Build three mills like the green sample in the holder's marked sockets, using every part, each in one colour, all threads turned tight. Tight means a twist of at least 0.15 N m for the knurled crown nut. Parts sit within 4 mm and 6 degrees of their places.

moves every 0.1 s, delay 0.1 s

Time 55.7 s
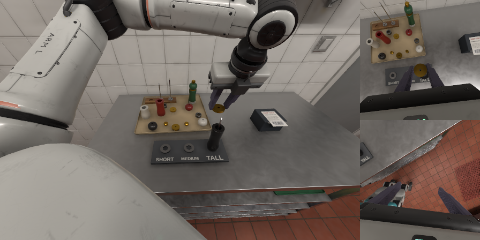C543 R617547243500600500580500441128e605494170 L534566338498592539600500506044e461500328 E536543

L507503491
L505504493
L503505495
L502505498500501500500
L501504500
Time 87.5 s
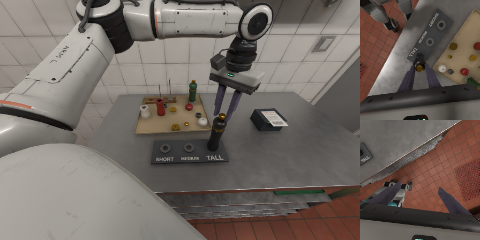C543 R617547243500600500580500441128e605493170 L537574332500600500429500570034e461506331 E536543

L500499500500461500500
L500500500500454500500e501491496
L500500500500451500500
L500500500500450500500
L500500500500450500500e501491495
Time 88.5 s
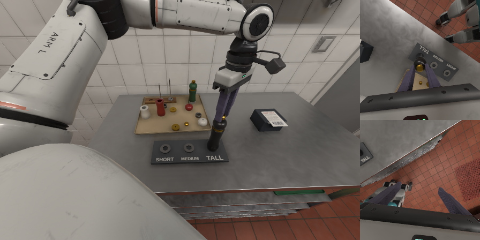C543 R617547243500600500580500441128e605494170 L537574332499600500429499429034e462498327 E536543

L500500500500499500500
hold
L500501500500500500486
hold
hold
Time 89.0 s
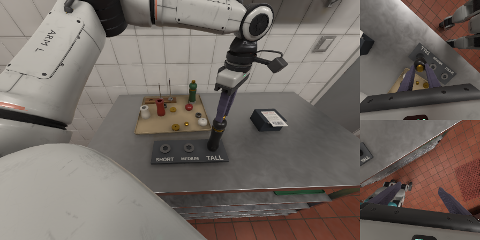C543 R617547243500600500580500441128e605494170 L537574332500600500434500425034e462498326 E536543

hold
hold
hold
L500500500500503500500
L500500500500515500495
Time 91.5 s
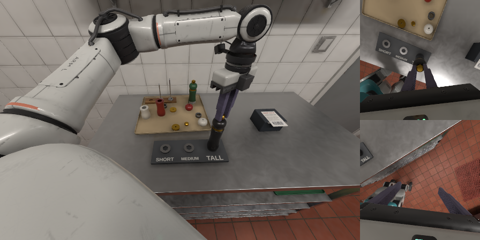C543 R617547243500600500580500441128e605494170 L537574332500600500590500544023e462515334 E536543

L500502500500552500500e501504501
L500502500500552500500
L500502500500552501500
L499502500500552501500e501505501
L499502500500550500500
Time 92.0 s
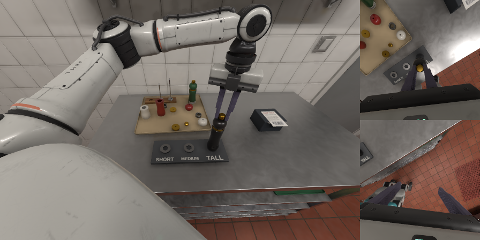C543 R617547243500600500580500441128e605494170 L537574332500600500586500449023e463518335 E536543

L499501500500544500500
L500501500500536501500
L500501500500525501500e501501500
L500501500500514500500
L500501501500506500500
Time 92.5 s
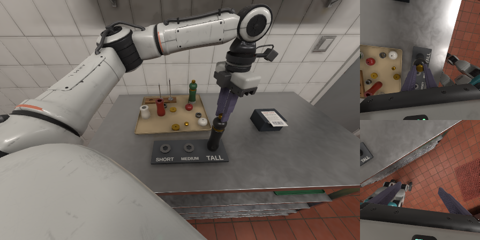C543 R617547243500600500580500441128e605494170 L537574332500600500529500404023e463520335 E536543

hold
hold
hold
L500501500501500500511
hold
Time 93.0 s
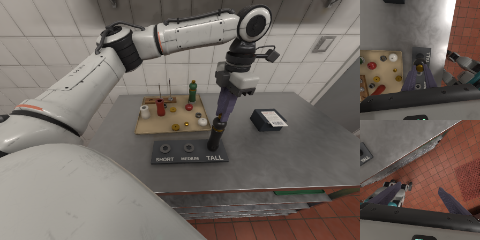C543 R617547243500600500580500441128e605494170 L537574332500600500524500403023e463520335 E536543

hold
hold
hold
hold
L500500500500492500500
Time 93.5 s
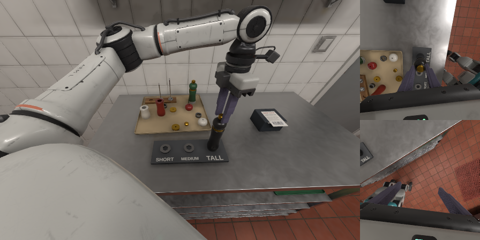C543 R617547243500600500580500441128e605494170 L537574332500600500524500403034e463520335 E536543

L500500500500478500500
L500500500500465500500e499495499
L501500500500455500500
L501500500500450500500
L500500499500448500500e499493498
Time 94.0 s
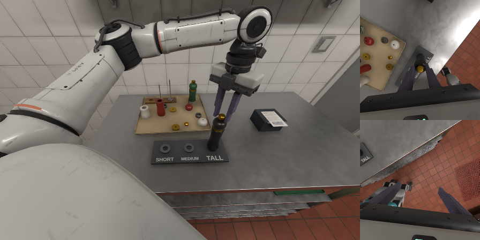C543 R617547243500600500580500441128e605494170 L537574332500600500574500432034e463518335 E536543

L499500500500448500500
L500499500500448500500
L500500500500448500500e499495499
L500500500500448500500
L500499500500448500500e499493498
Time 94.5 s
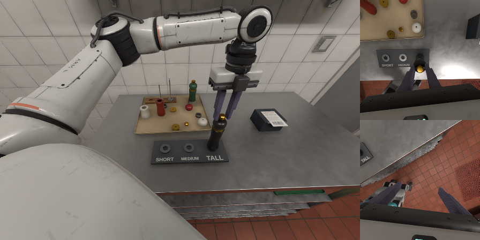C543 R617547243500600500580500441128e605494170 L537574332500600500597500525034e462515334 E536543

L500500500500447500500
L500500500500447500500
L500500500500448500500e499491497
L500500500500448500500
L500499500500448500500
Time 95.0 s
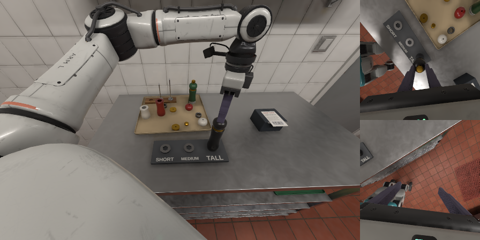C543 R617547243500600500580500441128e605494170 L537574332500600500532500595034e462512333 E536543

L500500500500448500500e500492497
L500500500500448500500
L500499500500448500500
L500500499500448500500e500492497
L500500500500448500500
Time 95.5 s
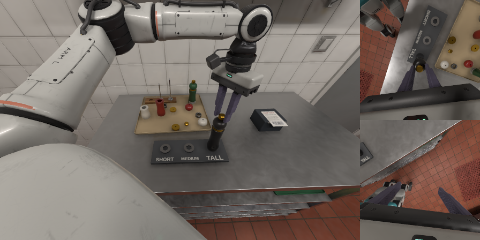C543 R617547243500600500580500441128e605494170 L537574332500600500438500578034e462508332 E536543

L500500500500448500500e500491496
L500500500500448500500
L500499500500448500500
L500500500500448500500e500490495
L500500500500448500500
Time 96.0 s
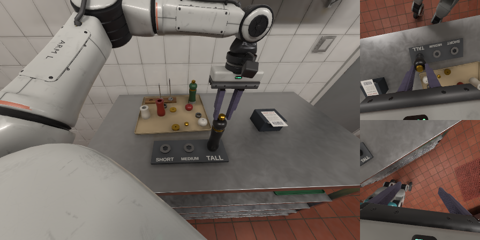C543 R617548243500600500580500441128e605494170 L537574332500600500400500491034e462504330 E536543

L500499500500451500500
L500500500500457499500e500490494
L500500500500469500500
L500499500500486500500
L500500500
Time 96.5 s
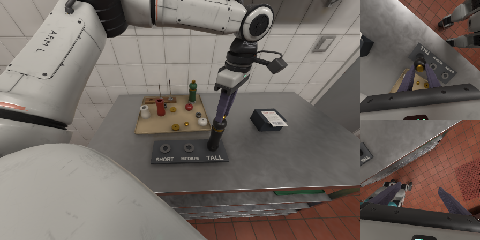C543 R617547243500600500580500441128e605494170 L537574332499600500434500425034e462498326 E536543

hold
hold
L500500500500500500485
hold
hold
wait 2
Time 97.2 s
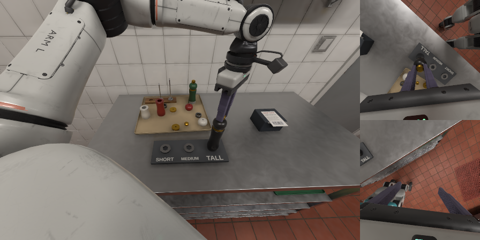C543 R617547243500600500580500441128e605494170 L537574332500600500434500425024e462498326 E536543

hold
L500500500500508500494
L500500500500522500500
L500500500500535500500
L500500500500544500500e499508505
L500500500500550500500
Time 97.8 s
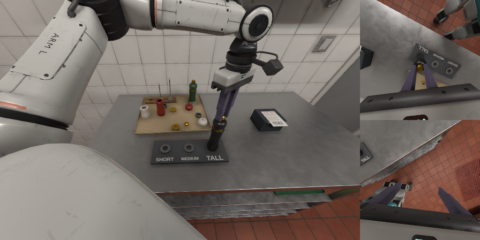C543 R617547243500600500580500441128e605494170 L537574332500600500414500448024e462500328 E536543

L500500500500552500500
L500500500500552500500e500508504
L500500500500551501500
L500500500500551501500
L499500500500552500500e500507503
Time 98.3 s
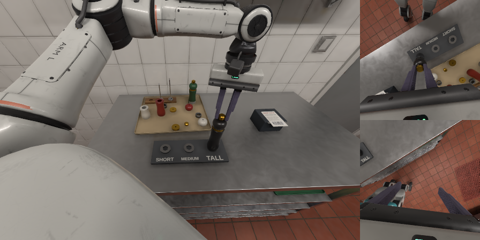C543 R617547243500600500580500441128e605494170 L537574332500600500409500541024e462505330 E536543

L499500500500552500500
L500500500500552500500
L500500500500552501500e501506502
L500500500500551500500
L500500500500551500500
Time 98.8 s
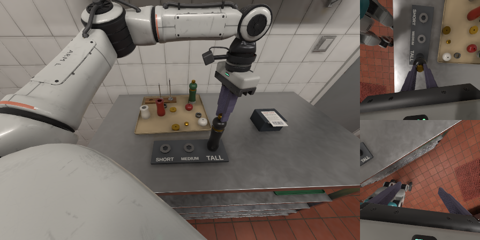C543 R617547243500600500580500441128e605494170 L537574332500600500484500599024e462510332 E536543

L500500500500552500500e501506502
L500500500500552500500
L500500500500552500500
L500500500500552500500e500504501
L499500500500552500500
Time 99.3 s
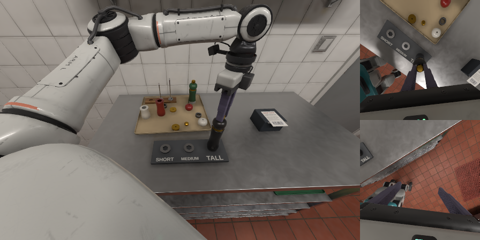C543 R617547243500600500580500441128e605494170 L537574332500600500573500568024e462514334 E536543

L499500500500551500500
L500500500500551500500e501504501
L500501500500552500500
L500501500500552500500
L500501500500552500500
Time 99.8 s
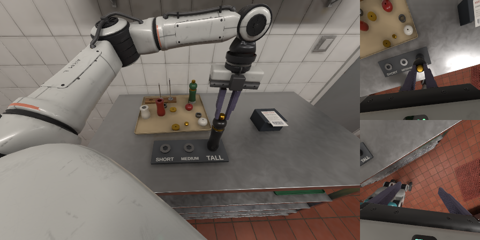C543 R617547243500600500580500441128e605494170 L537574332500600500597500477024e462516334 E536543

L500501500500552500500e501503501
L500501500500548500500
L500500500500540500500
L500500500500530501500
L500500500500519500500
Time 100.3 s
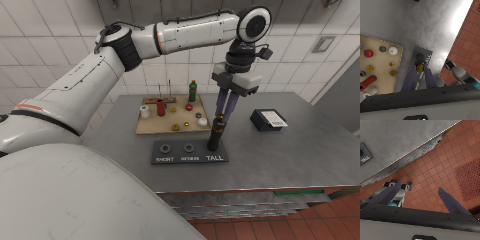C543 R617548243500600500580500441128e605494170 L537574332500600500542500409024e463520335 E536543

L500500500500510500500
hold
hold
L500500500500500500510
hold
hold
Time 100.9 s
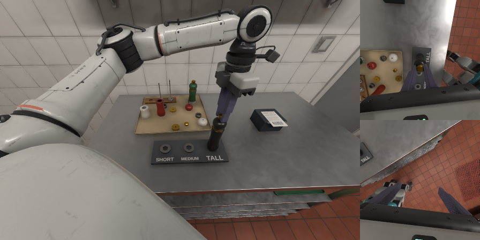C543 R617548243500600500580500441128e605494170 L537574332500600500524500403024e463520335 E536543

hold
hold
hold
L500500500500498500500
L500500500501486500500
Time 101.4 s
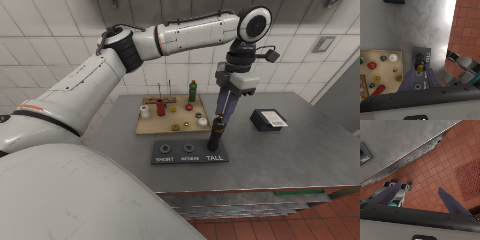C543 R617548243500600500580500441128e605494170 L537574332500600500524500403034e463520335 E536543

L500500500501471500500e499495499
L500500500500459500500
L500500500500452500500e499493498
L500500500500449500500
L500500500500448500500
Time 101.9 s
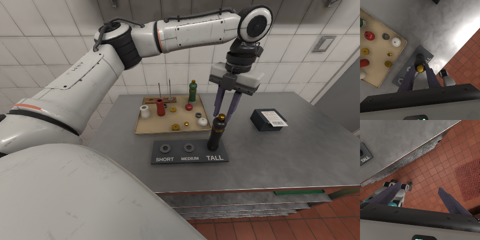C543 R617547243500600500580500441128e605493170 L537574332499600500580501440034e463518335 E536543

L500500500500447500500e499495499
L500500500500447500500
L500500500500448500500e499493498
L500500500500448500500
L500500500500448500500
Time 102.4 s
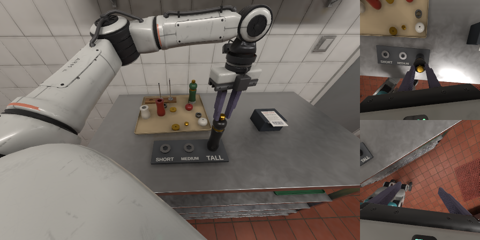C543 R617547243500600500580500441128e605493170 L537574332500600500594500535034e462515334 E536543

L500500500500448500500e499493498
L500500500500448500500
L500499499500448500500
L500500500500448500500e500491497
L500500500500448500500
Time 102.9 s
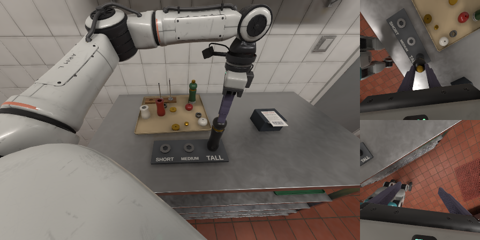C543 R617547243500600500580500441128e605494170 L537574332500600500522500597034e462512333 E536543

L500500500500448500500
L500500500500448500500
L500500500500448500500e500490496
L500500500500448500500
L500499500500448500500
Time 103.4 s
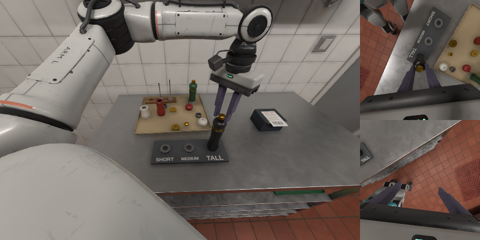C543 R617547243500600500580500441128e605494170 L537574332500600500431500572034e462507331 E536543

L500500500500448500500e500492496
L500500500500448500500
L500500500500448500500e500490495
L500500500500448500500
L500500500500449500500
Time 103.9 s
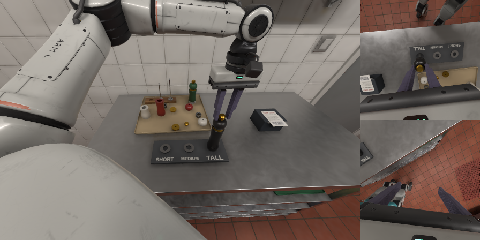C543 R617547243500600500580500441128e605494170 L537574332499600500402500481034e462503329 E536543

L500500500500453499500e500491495
L500500500500461499500
L500499500500478500500
hold
L500500500500499500500
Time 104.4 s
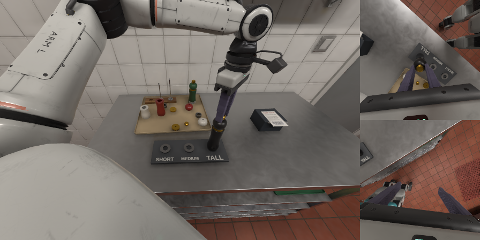C543 R617547243500600500580500441128e605494170 L537574332500600500434500425034e462499327 E536543

hold
hold
L500500500500501500486
hold
L500500500500500500500
hold
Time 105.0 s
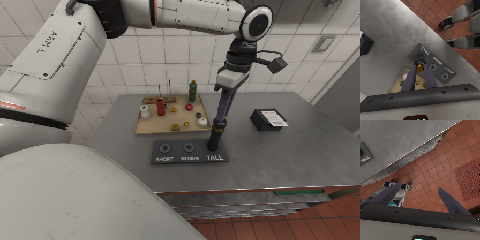C543 R617547243500600500580500441128e605494170 L537574332500600500434500425024e462499327 E536543

L500500500500502500500
L500500500500514500494
L500500500500529500500
L500500500500541500500e500506504
L500500500500548500500
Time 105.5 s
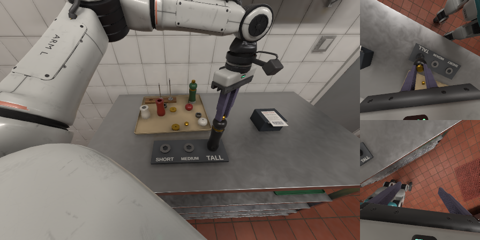C543 R617547243500600500580500441128e605494170 L537574332500600500414500448024e462500328 E536543

L500500500500551500500
L500500500500551500500e500508504
L500500500500551500500
L500500500500552500500
L500500500500552500500e501507503
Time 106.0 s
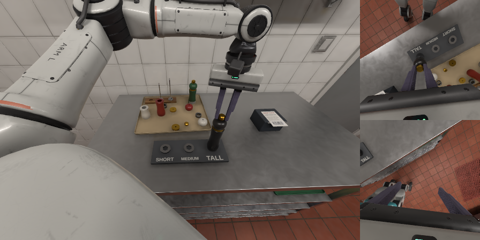C543 R617547243500600500580500441128e605494170 L537574332500600500409500541024e461505330 E536543

L500500500500552500500
L499500500500552501500
L499500500500551501500e501508503
L500500500500551500500
L500500500500552500500e500505502
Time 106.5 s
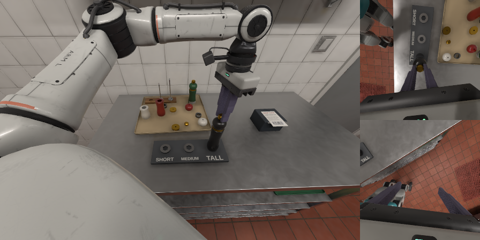C543 R617547243500600500580500441128e605494170 L537574332500600500483500599024e462510332 E536543

L500500500500552500500
L500500500500552500500
L500500500500552500500e500504501
L500501500500552500500
L500501500500551500500
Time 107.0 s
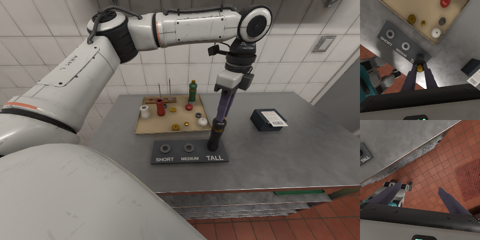C543 R617547243500600500580500441128e605494170 L537574332500600500573500568024e462513333 E536543

L500501500500551500500
L500501500500552500500e501504501
L500501500500552500500
L499501500500552501500
L499501500500552501500e501505501
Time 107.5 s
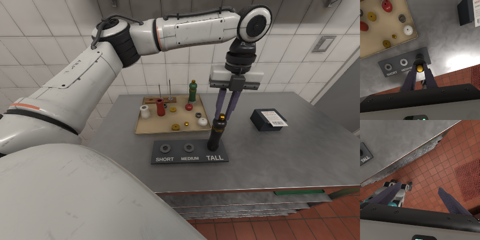C543 R617547243500600500580500441128e605494170 L537574332500600500597500477024e462516334 E536543

L500501500500552500500
L500501500500550500500
L500501500500544500500e501503501
L500501500500536500500
L500501500500524500500
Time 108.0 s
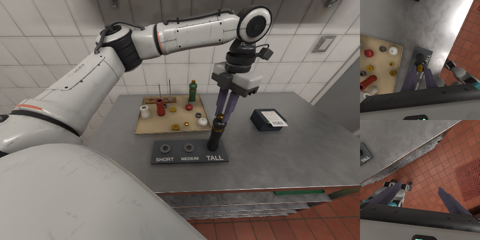C543 R617547243500600500580500441128e605494170 L537574332500600500542500409024e463520335 E536543

L500500501500514500500
L500500501500507501500
hold
L500500500500500500500
hold
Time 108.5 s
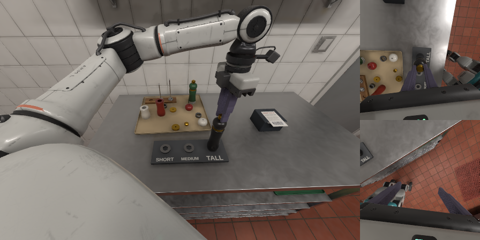C543 R617548243500600500580500441128e605494170 L537574332500600500524500403024e463520335 E536543

L500500500500500500510
hold
hold
hold
hold
hold
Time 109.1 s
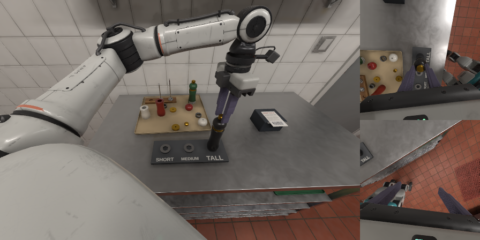C543 R617548243500600500580500441128e605494170 L537574332500600500524500403034e463520335 E536543

L500500500500497500500
L500500500500485500500
L500500500500471500500e499496499
L500500500500459500500
L500500500500452500500
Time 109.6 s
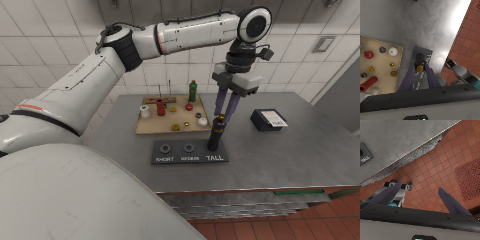C543 R617547243500600500580500441128e605494170 L537574332500600500552500415034e463519335 E536543

L500500500500449500500e499494499
L500500500500448500500
L500500500501448500500
L500500500500448500500e499493498
L500500500500448500500
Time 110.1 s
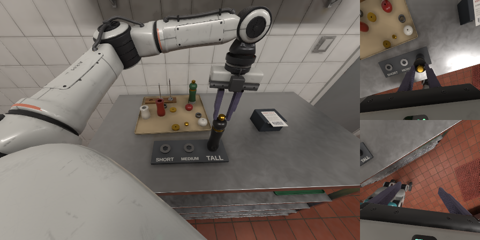C543 R617548243500600500580500441128e605494170 L537575332500600500600500495034e462517335 E536543

L500500500500448500500
L500500500500448500500e500493498
L500500500500448500500
L500500499500448500500
L500500500500448500500e500493498
